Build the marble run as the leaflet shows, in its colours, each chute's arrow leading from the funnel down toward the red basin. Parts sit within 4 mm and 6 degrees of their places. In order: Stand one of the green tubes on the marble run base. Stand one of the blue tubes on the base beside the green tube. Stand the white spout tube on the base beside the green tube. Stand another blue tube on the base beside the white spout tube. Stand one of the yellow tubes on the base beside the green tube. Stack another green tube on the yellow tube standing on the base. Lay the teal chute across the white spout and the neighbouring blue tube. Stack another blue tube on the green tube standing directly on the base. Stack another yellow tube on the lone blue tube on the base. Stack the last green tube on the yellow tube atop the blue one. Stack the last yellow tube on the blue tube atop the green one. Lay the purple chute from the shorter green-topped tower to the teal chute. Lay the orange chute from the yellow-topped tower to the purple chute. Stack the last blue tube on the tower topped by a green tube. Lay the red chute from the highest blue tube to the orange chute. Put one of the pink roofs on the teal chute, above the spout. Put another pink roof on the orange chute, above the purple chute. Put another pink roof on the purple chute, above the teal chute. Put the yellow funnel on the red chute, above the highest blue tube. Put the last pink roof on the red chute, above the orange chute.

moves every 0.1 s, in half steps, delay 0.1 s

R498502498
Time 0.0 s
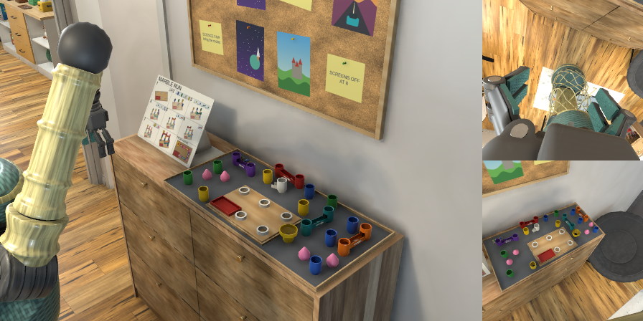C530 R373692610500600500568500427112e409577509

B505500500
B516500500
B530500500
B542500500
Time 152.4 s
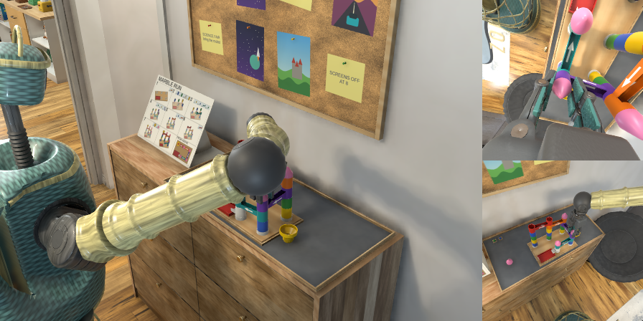C530 R509714573501600500575500566034e502622455

R498502500500500500523
hold
R496500500
R496496498
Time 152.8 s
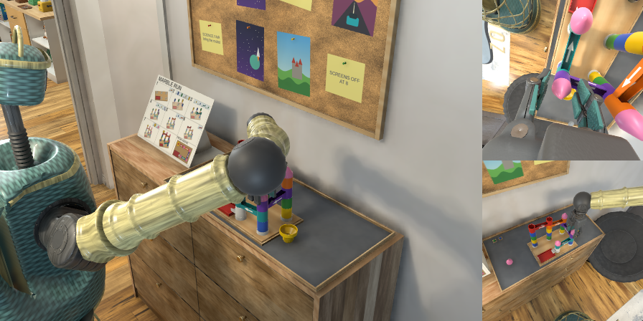C530 R509714573500600500575500566057e502622456

R496488498
R500478498
R517466492
R536462484
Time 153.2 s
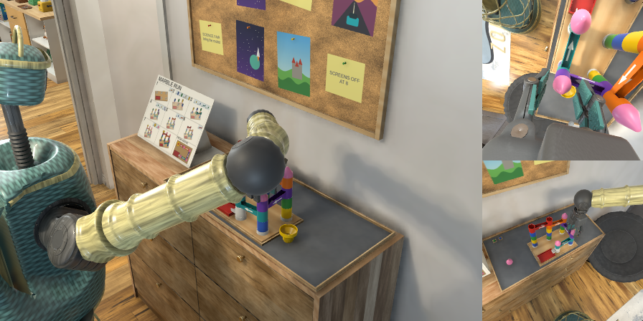C530 R510710573500600500575500566057e502621455

R553478476
R566502474500500500519e517526496
R562536473
R551564478
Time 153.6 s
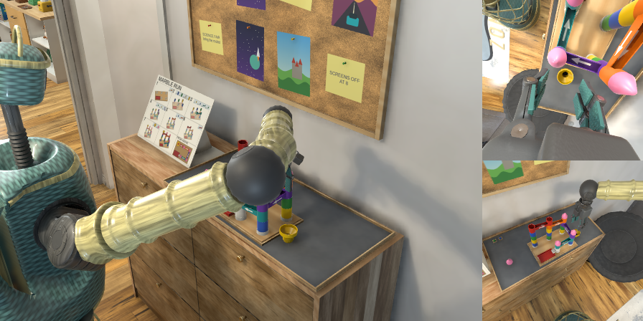C530 R523708568500600500575500566067e502624450

R532582486
R517586492e527534527
R505580495e527534529
R500568496
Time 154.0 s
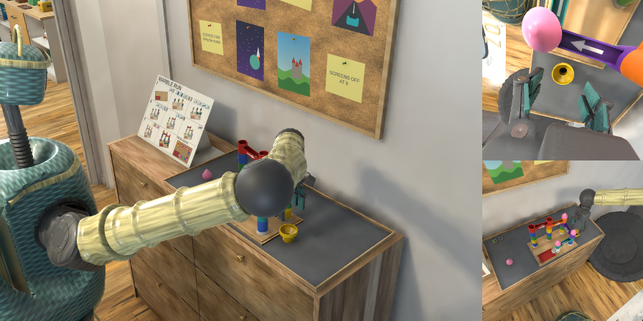C530 R529726565500600500575500566076e506631450

R498548498
R496528500
hold
R496502500
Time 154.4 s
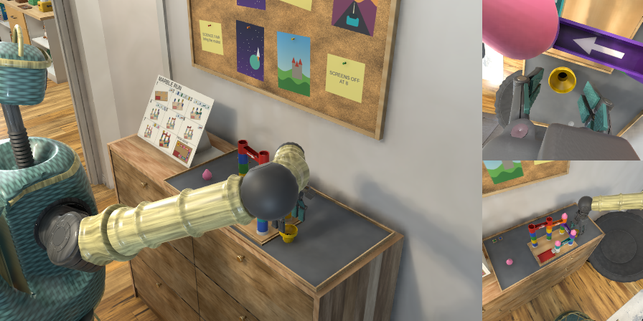C530 R530735565500600500575500566076e508634452

hold
hold
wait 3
R496512498
R496526498
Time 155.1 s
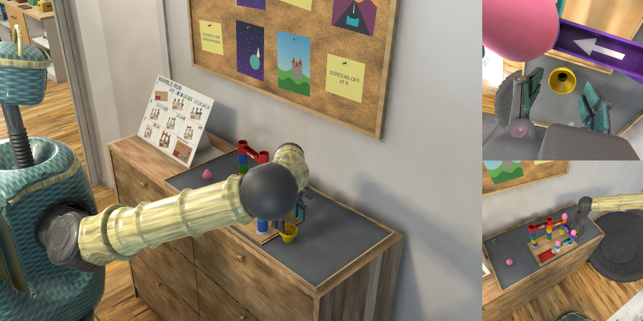C530 R530735565500600500575500566076e508634452

R498538500
R498542500e516520530
R498532500
R498520498500500500460
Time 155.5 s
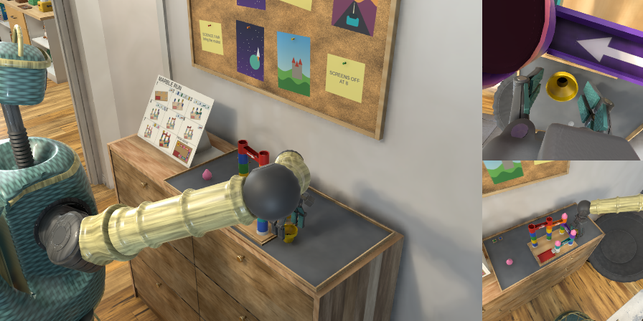C530 R530742565500600500575500566076e510636454

R496508500500500500460
R496504500500500500460
R498502500500500500460
R498502498500500500490
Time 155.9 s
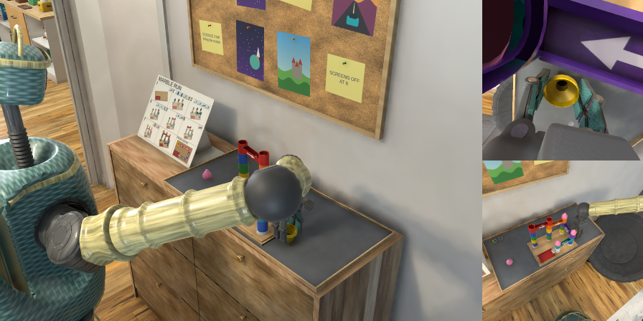C530 R530745565500600500575500566056e511637455

R498502498500500500490
R498502498500500500490
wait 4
R498488498
R498468498
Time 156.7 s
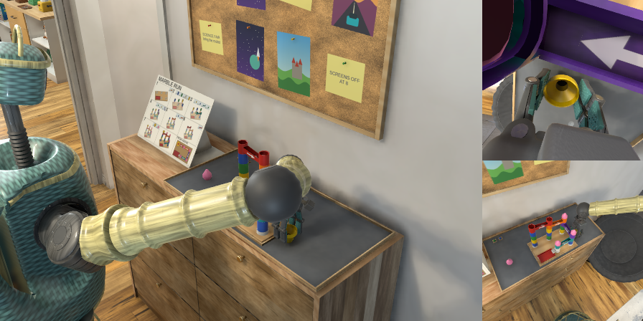C530 R530745565500600500575500566055e511637455

R496438500e494486503
R496412502e490480499
R496398500e486472500
R498392500e484466502
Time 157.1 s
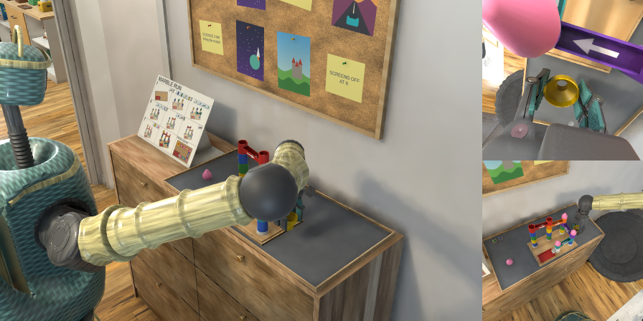C530 R530729565500600500575500566055e508634451

R498392504500500500500e485466510
R493392511e486464518
R481400528e487460539
R472408547e489454561
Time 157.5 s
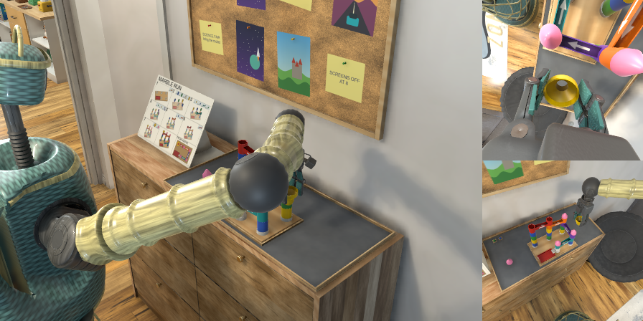C530 R529706566500600501575500566055e503626448

R464422566e493454578
R456434577e493458590
R452446583e492462596
R451454585e492466600
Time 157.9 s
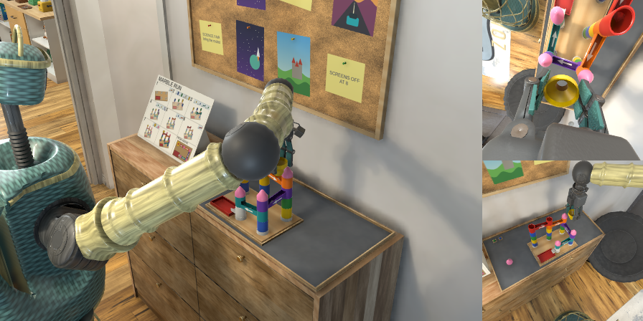C530 R521689582500600500575500566055e499616460

R449464589e489472603
R447470592e489478605
R447474592e487482605
R447478592e487486607
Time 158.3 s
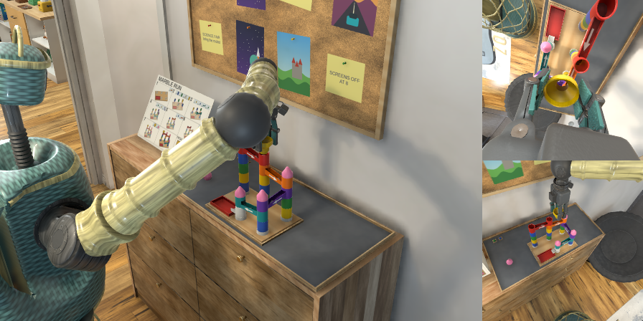C530 R510681602500600499575500566055e495608479

R446486594e485492609
R446490594e483496609
R449498585e484504601
R457502571e487508587
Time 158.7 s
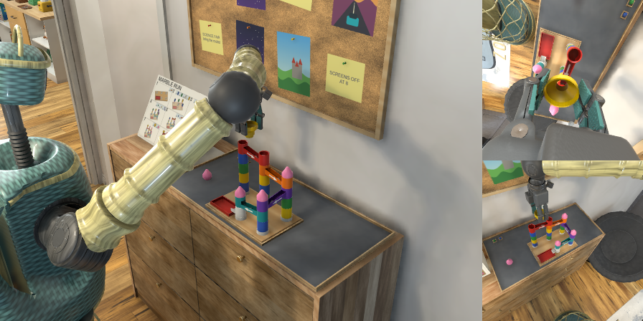C530 R498678623500600499575501566055e490603499

R472508549e494514568
R485510526e501516544
R493508509
R496502500
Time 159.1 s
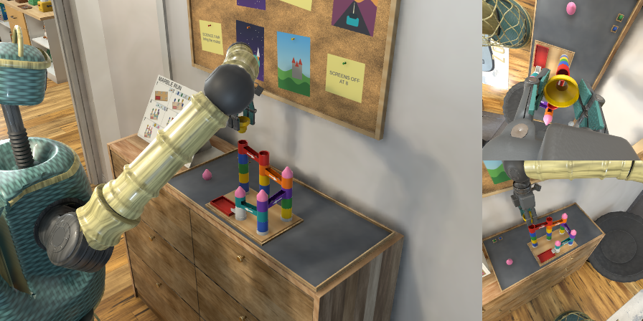C530 R493679633500600500575500566055e487603511

hold
hold
hold
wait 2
R498516498
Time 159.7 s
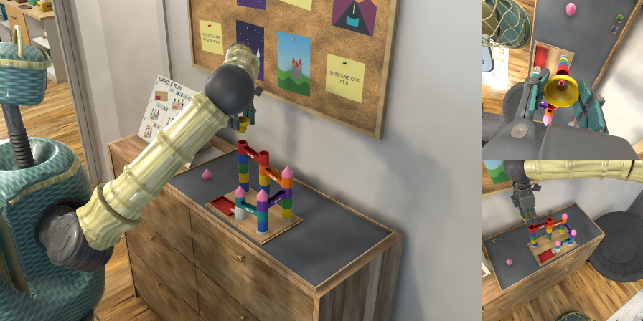C530 R493679633500600500575500566055e487603511

R500532498
R502542498
R502546496
R498538496
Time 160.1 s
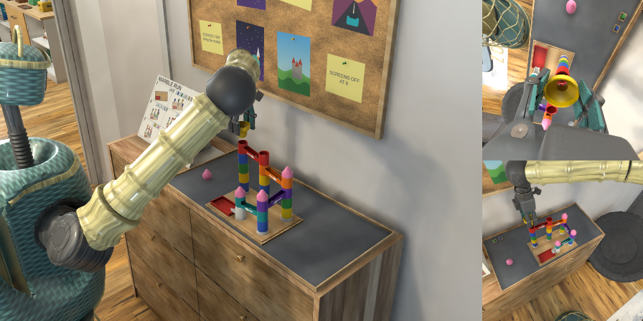C530 R493685633500600500575500566055e488605512

R496524498
R496514500e514520520
R498512500
hold
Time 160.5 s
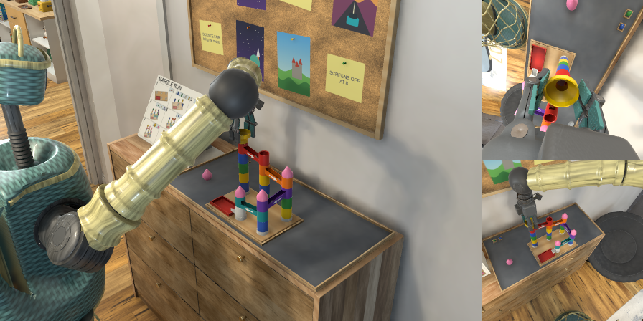C530 R494691632500600500575500566055e490607513

R498506498
hold
hold
R498504498500500500518
R498502498
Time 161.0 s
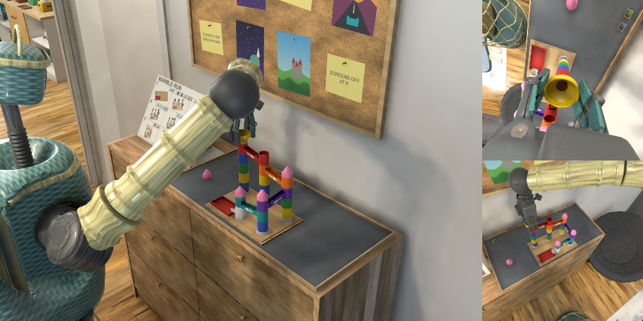C530 R494691632500600500575500566055e490607513

hold
R498496500
R496486500
R494474503
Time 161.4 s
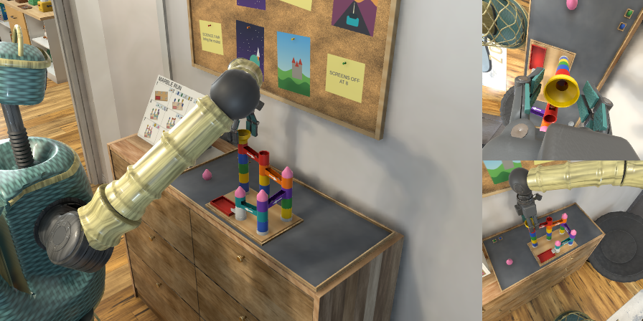C530 R494691632500600500575500566074e490606513

R480462514
R465458526
R445474542e479502558
R429498554500500500481e479510572
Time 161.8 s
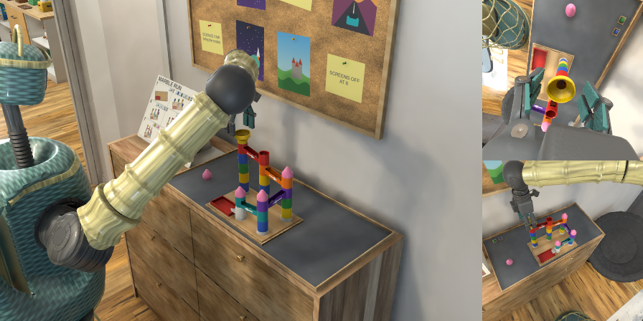C530 R490684635500600500575500566074e487604515

R424524559e478516582
R429540558e478520584
R433552554e482526580
R438560549e487532577
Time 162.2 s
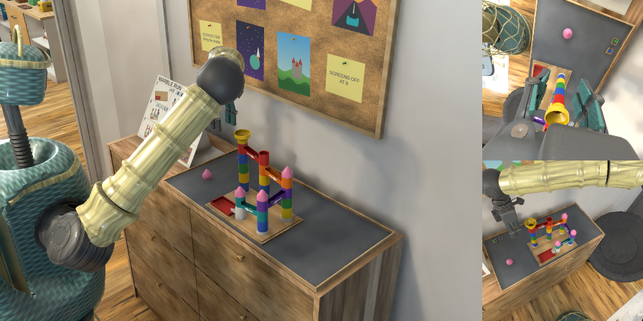C530 R475688648500600499575500566055e481604529

R444570544e489538573
R449578538e492542569
R458584531e496544564
R465590524e501548561
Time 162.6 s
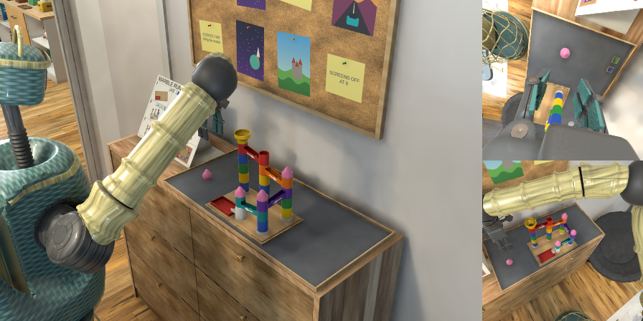C530 R463702658500600499575501566055e476609543

R476594515e506552553
R485596508e510554548
R492586503e511550540
R498572500e512546532
